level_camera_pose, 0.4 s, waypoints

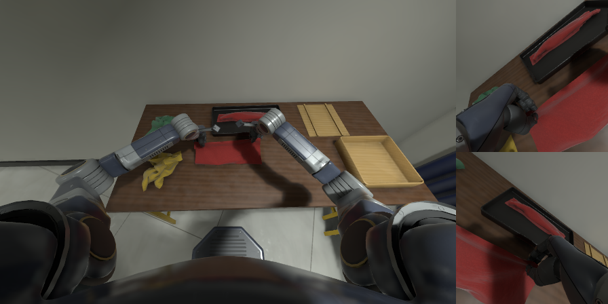R 119 591 447, -5 99 -12, 0 12 99, 0, tips 15 42 122, 21 55 125, 5 56 124, -13 52 121, -27 54 110. L -120 599 430, 5 99 -12, 0 -12 -99, 0, tips 16 -42 122, 21 -56 124, 5 -58 124, -12 -55 122, -28 -56 109. Base. Head 0 57. Camera 673, 0 84 54, 100 0 0
R530648362495599488500512599000t500500500i500500500m500500500r500500500l500500500 L470650357505599488500488401000t500500500i500500500m500500500r500500500l500500500 B500500500 E500500

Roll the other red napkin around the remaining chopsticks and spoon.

R530655366495597478500522598000t500505498i500496499r500501500l500501500 L470656361505597478500478403000t500498499i500502500r500499500
